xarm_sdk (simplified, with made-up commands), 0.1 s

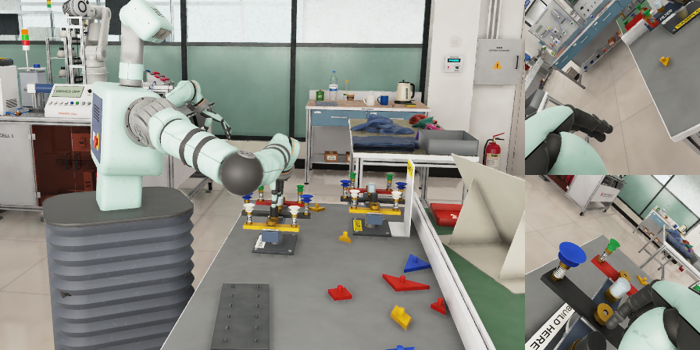R 383 -190 949, -7 9 -99, 51 86 4, 20, tips 13 16 105, 13 62 105, 5 36 62. L 400 412 1038, 0 0 -100, -98 17 0, 81, tips 13 10 103, 18 -89 104, 3 -90 105. Base. Camera -225 -1563 1382, 37 90 -23, 92 -38 1
right.set_servo_cartesian([382.6, -189.9, 948.8, 177.6, -6.3, 149.3])
right.set_gripper_position(212)
right.move_thumb(13.1, 16.3, 104.8)
right.move_index(12.6, 61.7, 105.2)
right.move_middle(5.3, 36.4, 62.1)
left.set_servo_cartesian([400.2, 411.6, 1038.1, -180.0, 0.0, -100.0])
left.set_gripper_position(850)
left.move_thumb(12.7, 10.3, 103.3)
left.move_index(17.8, -89.0, 104.3)
left.move_middle(3.4, -89.5, 105.3)
base.move(0.0, 0.0, 0.0)

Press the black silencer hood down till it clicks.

right.set_servo_cartesian([382.8, -189.8, 954.5, 179.4, -1.4, 149.1])
right.set_gripper_position(211)
right.move_thumb(13.3, 16.7, 104.8)
right.move_index(12.5, 61.5, 105.1)
right.move_middle(5.3, 36.5, 62.3)
left.set_servo_cartesian([400.3, 411.4, 1038.2, -179.9, 0.0, -100.0])
base.move(0.1, -0.2, 0.0)
